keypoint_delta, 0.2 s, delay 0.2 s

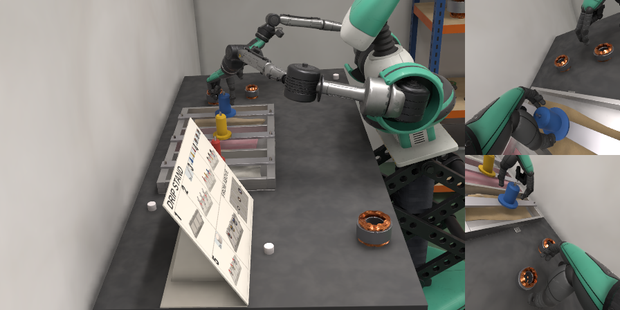R 21 742 2107, -2 100 1, -93 -1 -36, 77, tips 14 1 124, 24 93 125, 6 93 125, -10 40 66, -22 39 60. L -83 736 1841, 1 100 2, 70 1 -72, 61, tips 15 -9 125, 23 -85 126, 7 -85 126, -10 -41 66, -22 -39 60. Base. Camera 845, -3 46 89, 100 7 0

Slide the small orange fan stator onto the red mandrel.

R500500500504500501496500498t500500500i500500500m500500500r500500500l500500500 L500498500503499497496499504t500502500i500498500m500498500r500500500l500500500
